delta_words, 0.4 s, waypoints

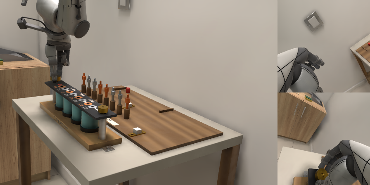R -242 241 946, 0 100 0, -11 0 99, 24, tips 15 31 134, 25 70 135, 7 71 135, -11 47 61. L -365 38 1231, 0 100 0, -81 0 -59, 104, tips 9 10 133, 25 -112 135, 6 -113 135, -11 -113 131. Base. Camera 343, 2 28 96, 100 -7 0

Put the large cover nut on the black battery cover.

R down 2 away 1 ccw 36 open 3t500499500i500502500m500502500r500500500 L right 0 B500500500
